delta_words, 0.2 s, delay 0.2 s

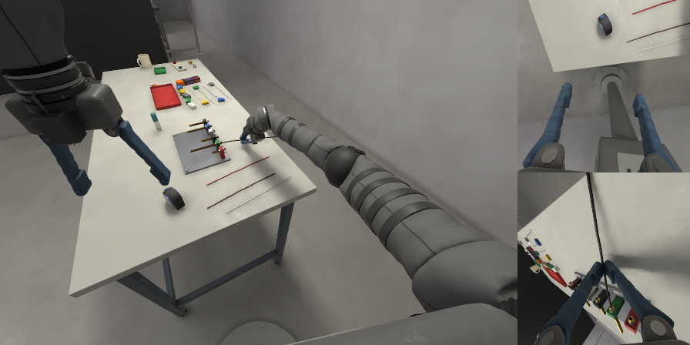R -68 542 743, -40 75 52, 23 63 -74, 4. L -242 263 235, 0 100 0, 99 0 17, 124. Camera 1428, 0 72 70, 100 0 0

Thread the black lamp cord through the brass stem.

R left 26 up 12 near 12 ccw 1 tipright 8 close 4
